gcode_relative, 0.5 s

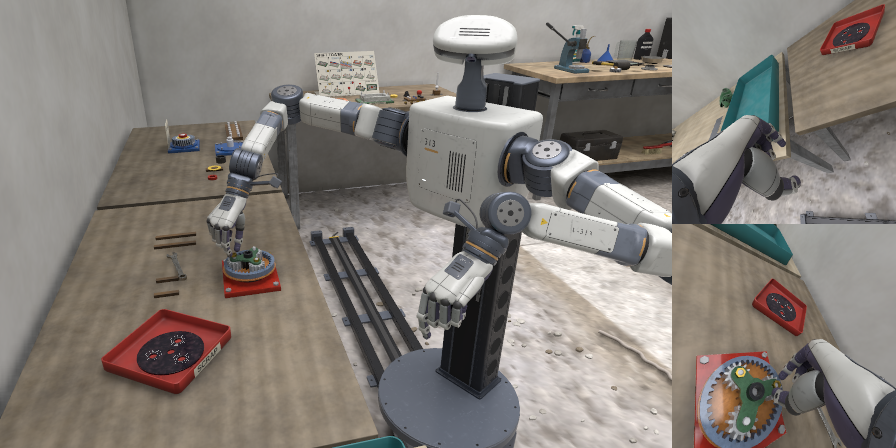R 544 -332 88, 0 0 -100, 94 35 0, 5, tips 16 32 124, 15 61 126, 6 43 74, -10 40 66, -22 39 60. L 495 276 163, 0 0 -100, -99 17 0, 32, tips 15 -14 124, 15 -79 126, 6 -43 74, -9 -40 66, -21 -39 60. Base. Camera 1109 682 705, -61 -67 -44, -74 67 -1

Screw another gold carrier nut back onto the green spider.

T1 G91 G1 X0.0 Y0.0 Z0.0 A0.0 B0.0 C0.0 S0.5
T1 M100 (thumb) -0.1 8.7 -2.6
T1 M100 (index) 1.0 -8.0 -2.7
T1 M100 (middle) 0.0 0.0 -3.1
T1 M100 (ring) 0.1 0.1 -3.0
T1 M100 (little) 0.8 0.0 -3.0
T2 G91 G1 X0.0 Y0.0 Z0.0 A0.0 B0.0 C0.0 S32.1
